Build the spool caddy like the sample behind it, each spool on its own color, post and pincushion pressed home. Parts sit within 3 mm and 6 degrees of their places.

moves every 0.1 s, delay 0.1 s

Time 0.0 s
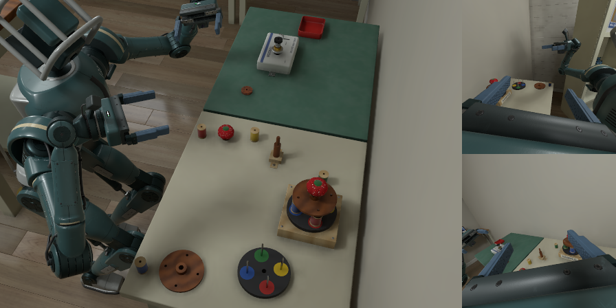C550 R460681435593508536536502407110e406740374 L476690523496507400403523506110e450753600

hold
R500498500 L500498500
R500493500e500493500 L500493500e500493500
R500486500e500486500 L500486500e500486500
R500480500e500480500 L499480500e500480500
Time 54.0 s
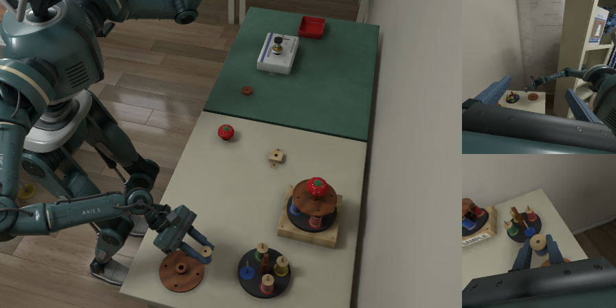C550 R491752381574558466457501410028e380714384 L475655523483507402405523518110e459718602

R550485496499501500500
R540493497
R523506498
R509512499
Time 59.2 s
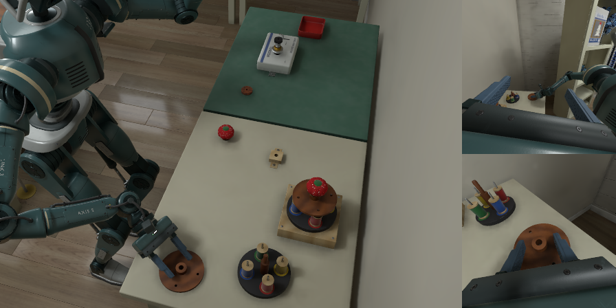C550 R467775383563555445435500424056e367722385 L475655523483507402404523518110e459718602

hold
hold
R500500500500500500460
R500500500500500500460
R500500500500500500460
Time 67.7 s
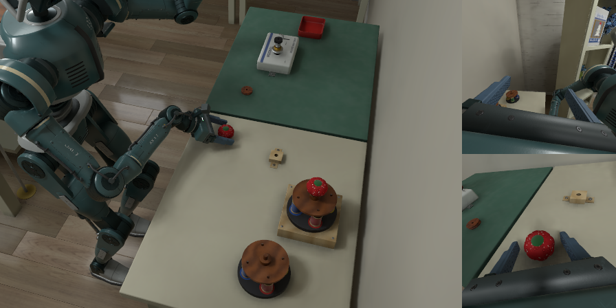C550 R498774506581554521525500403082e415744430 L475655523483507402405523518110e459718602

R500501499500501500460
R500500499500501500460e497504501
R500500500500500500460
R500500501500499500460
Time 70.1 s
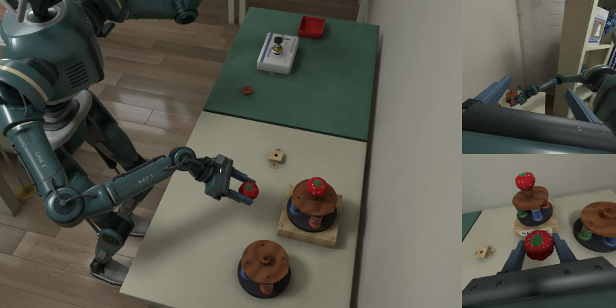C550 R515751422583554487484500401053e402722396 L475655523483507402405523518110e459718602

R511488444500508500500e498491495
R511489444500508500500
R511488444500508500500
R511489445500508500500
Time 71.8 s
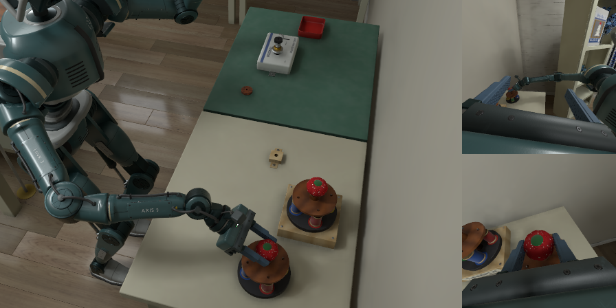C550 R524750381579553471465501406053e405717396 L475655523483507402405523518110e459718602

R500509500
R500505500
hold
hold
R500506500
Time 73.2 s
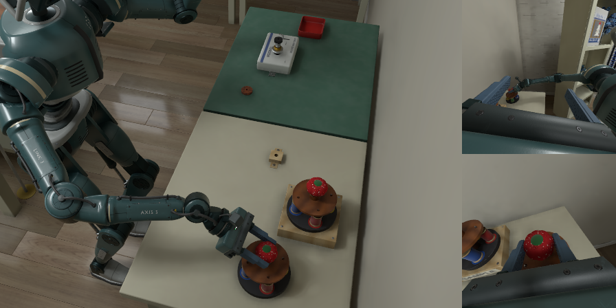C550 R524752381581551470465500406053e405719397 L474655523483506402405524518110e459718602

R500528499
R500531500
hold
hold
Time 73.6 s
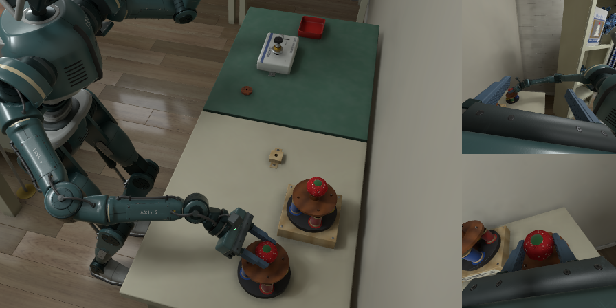C550 R524752381582549470465501406054e405720397 L474655523483506402405524518110e459718602

R500526499
R500520499
R500514500
R500508500
R500502500
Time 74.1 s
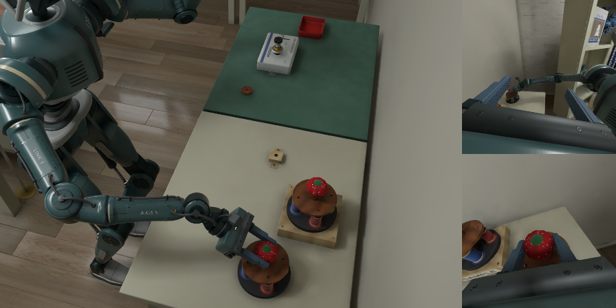C550 R524753381581551470465501406053e405719397 L474655523483506402405524518110e459718602

R500497500
hold
R501496500
hold
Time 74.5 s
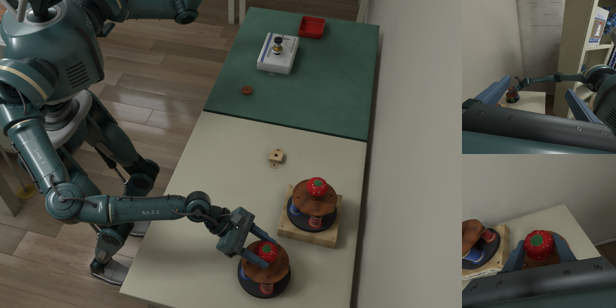C550 R524753381579554471465501406053e405718396 L475655522483507402404523518110e459718602

hold
R500496500499500500517
hold
hold
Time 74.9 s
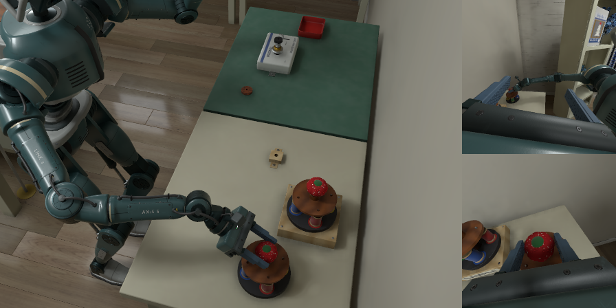C550 R524751381579553471465501406063e405718396 L475655523483507402405523518110e459718602

hold
R496499501
R489492504
R481486508
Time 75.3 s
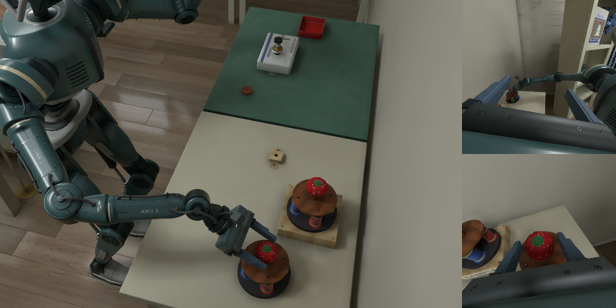C550 R523751382579554471465500406070e405718396 L475655523483507402405523518110e459718602

R476484512
R472486519
R468490526
R466495532500499500500
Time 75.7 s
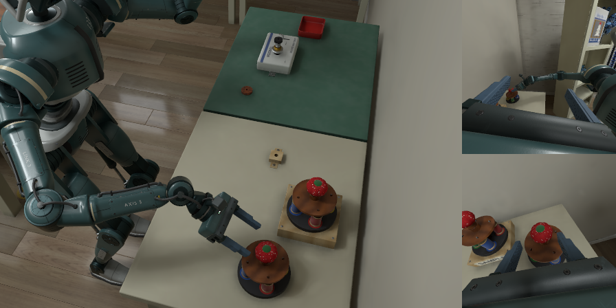C550 R511744388579554470465500406070e396716390 L475655523483507402405523518110e459718602

R466499536
R466502538
R467502538500499500500
R471502532
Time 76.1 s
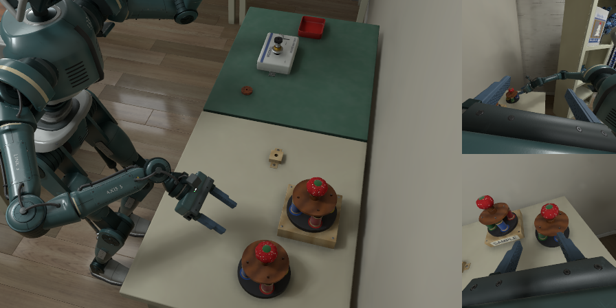C550 R495743406580553471466500406070e385717386 L475655523483507402405523518110e459718602

R479502523
R488502513
R496502506
hold
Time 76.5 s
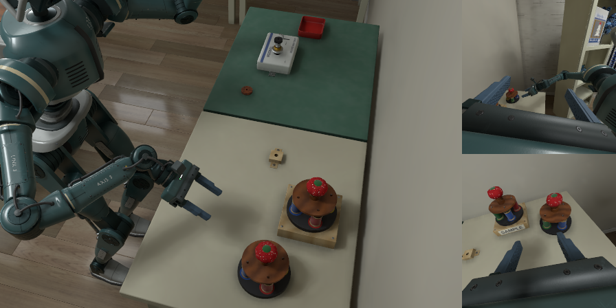C550 R489744412580553471466500406070e383718386 L475655523483507402405523518110e459718602

hold
R500500500
hold
hold
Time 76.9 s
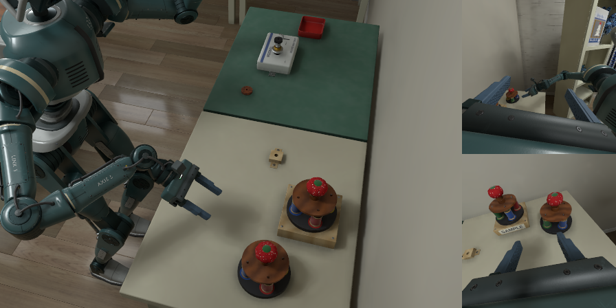C550 R489744412580554472466500406070e383718386 L475655523483507402405523518110e459718602

hold
hold
hold
hold
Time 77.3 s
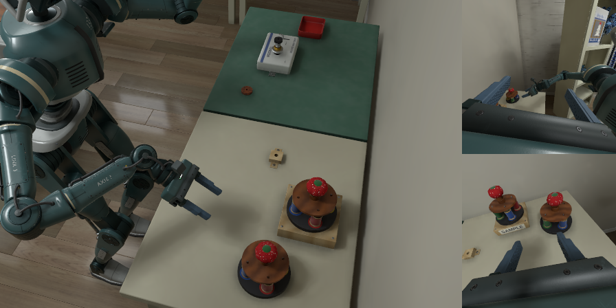C550 R489744412580554472466500406070e383718386 L475655523483507402405523518110e459718602

done
